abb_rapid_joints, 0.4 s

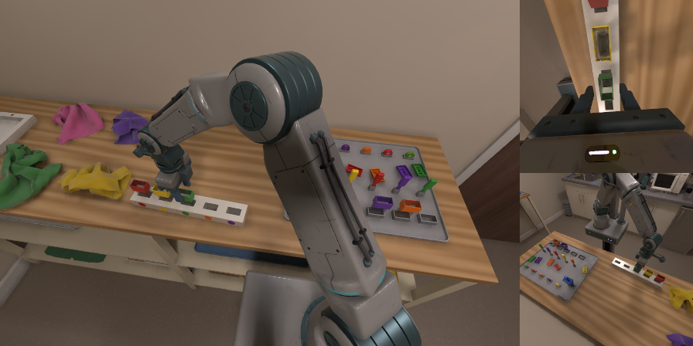R joints -39 40 23 96 -18 49 -16, 364 450 962, -1 0 -100, 100 -6 -1, 48. Torso joints 569. Base. Camera -2 162 1573, 60 9 -79, 15 -99 0
MoveAbsJ [-39.4,39.8,23.0,95.5,-18.5,48.8,-16.5], vmax, fine, tool0;
g_MoveTo 47.8;
Set_torso [569.5];
Set_base [0.0,0.0,0.0];

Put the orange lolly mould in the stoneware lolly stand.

MoveAbsJ [-31.2,30.7,24.7,105.9,-16.0,47.3,-22.4], vmax, fine, tool0;
Set_base [0.2,0.0,0.0];
